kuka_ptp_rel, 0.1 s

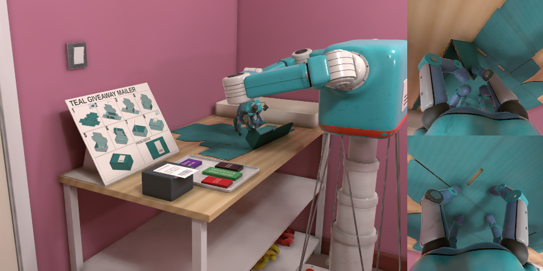R joints 80 28 -88 68 89 -71 -28, 529 -108 15, 0 1 -100, 11 99 1, 70, tips 0 -42 123, 42 0 123, 0 41 123, -42 0 123. L joints 72 31 -69 99 76 -92 -22, 420 75 78, 1 1 -100, 20 98 1, 6, tips 0 0 123, 20 0 91, 0 -19 91, -20 0 91. Torso joints 436. Base. Camera -304 1642 535, 50 -82 -27, -86 -52 0

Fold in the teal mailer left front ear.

R: GRIP(70.0)
L: PTP_REL {A1 -0.03, A2 -0.93, A3 -0.75, A4 1.00, A5 -0.55, A6 0.18, A7 -1.29}
L: GRIP(5.1)
